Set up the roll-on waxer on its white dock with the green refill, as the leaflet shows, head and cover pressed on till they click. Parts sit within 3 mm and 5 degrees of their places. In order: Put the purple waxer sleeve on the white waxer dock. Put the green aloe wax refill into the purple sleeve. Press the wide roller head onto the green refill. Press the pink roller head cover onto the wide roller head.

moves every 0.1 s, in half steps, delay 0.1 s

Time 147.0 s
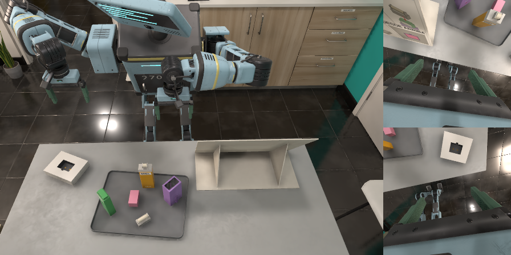C547 R387677447500600501400500494110e338621506 L484689436499600499400499494110e558646455

hold
R500494500 L500494500e496508495
R500478500e503478505 L500478500e496514491
R501460502498500501500e504460509 L501460502498500501500e491510491
R501446502e505450511 L501446502e489498494
R499450503e503452507 L500452500e488490499
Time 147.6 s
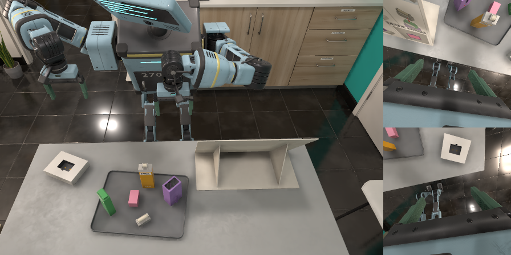C547 R388669447500600500400500494110e339613508 L484680436499600498400499494110e557647453

R498456501500500500500e503452507 L500456500e489484501
R499462498e504452505 L500462500e490484502
R502468499e505452502 L500468500e488490503
R501482497502500499500e504454498 L501482497502500499500e489498505
R499498498e502476495 L501500497e492512502
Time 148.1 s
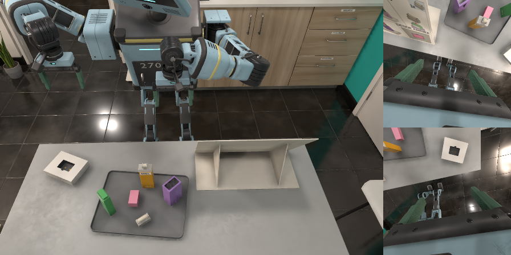C547 R388659447500600500400500494110e340601508 L484671436499600499400499494110e554644454

R499504498 Le496514500
hold
hold
hold
hold
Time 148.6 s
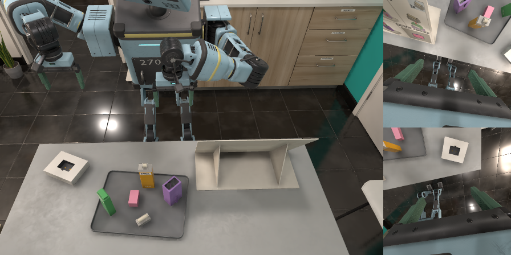C547 R387660447500600500400500494110e340600508 L484672436499600499400499494110e553646454

B501503504
B503507509
B505512514
B507516520
B508520525
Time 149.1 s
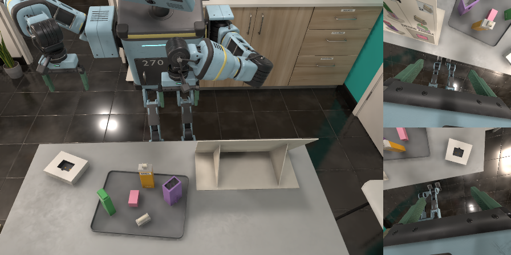C547 R396660442500600500401500490110e346600501 L493671435500600499401500490110e562646456

B509524530
B510528533
B512531537
B513533541
B513535544
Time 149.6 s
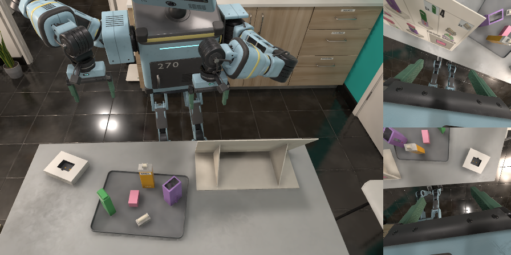C547 R421660431500600500402500479110e363600487 L519671435500600499402500478110e581646463

B513537545
B514538547
B514539548
B514539548
B514539548
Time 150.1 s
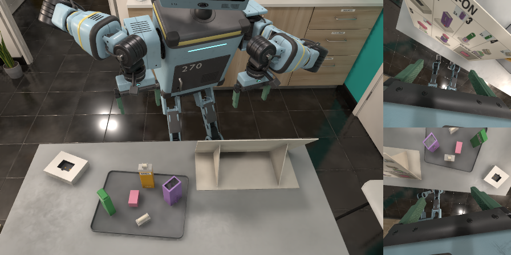C547 R467660419500600501408500460110e402600461 L562672442500600499408499460110e621646482

B514537546
B514535544
B513533541
B512532539
B511529535
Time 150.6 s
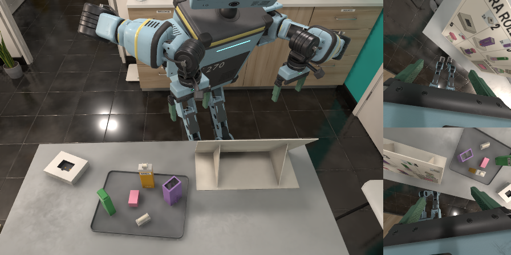C547 R503660416500600501415500447110e429600448 L593672452500600499415499447110e643646499

B509525531
R497500499500500500500 B508521527
B507517522
B505513516
B504509510
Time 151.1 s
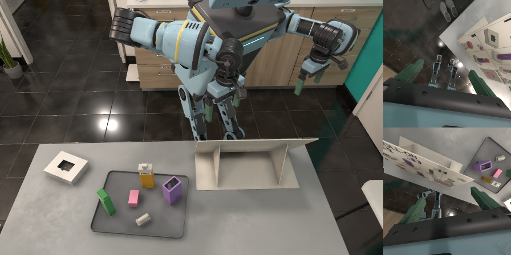C547 R528660417499600500421500439110e453599441 L614671462500600499421499439110e660646515

B502504505
hold
hold
hold
hold
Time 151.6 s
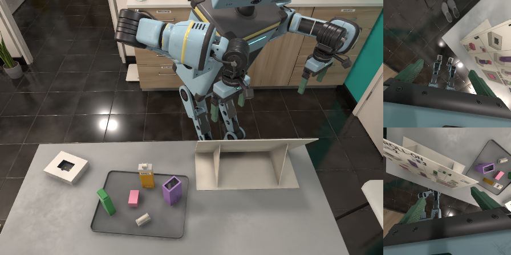C547 R531660417500600500422500438110e458600440 L616671464500600499422500438110e663646518

hold
hold
hold
R489502492
R478506482
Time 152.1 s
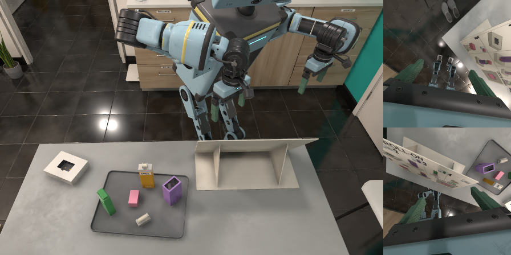C547 R530660416500600500422500438110e457600440 L617671464500600499422499438110e663646518

R456510463
R436514448500498500495
R417520435500496500500
R404526428500496500491
R401532425499496503500
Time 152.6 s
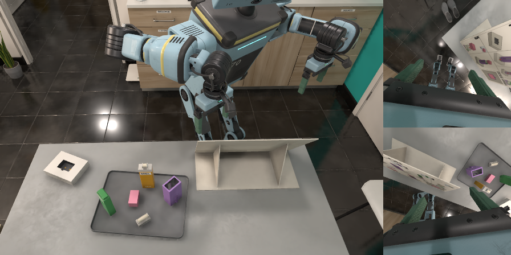C547 R512664402501600501423501436096e444615439 L617671464500600499422499438110e663646518

R402536429499494503492
R408546435499494503500
R415558443499494503494e468582502
R433572456499494503500e477534513
R451580470498494501500e483496521
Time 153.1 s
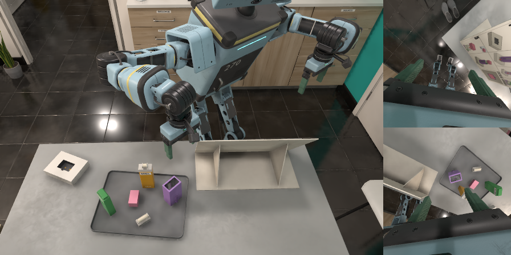C547 R491676387501600501426501432082e436633439 L617671464500600499422499438110e663646518

R460588481498496501500e490490516
R473604490498496501500
R484612494498496501500
R493604499500496500500
R498582501
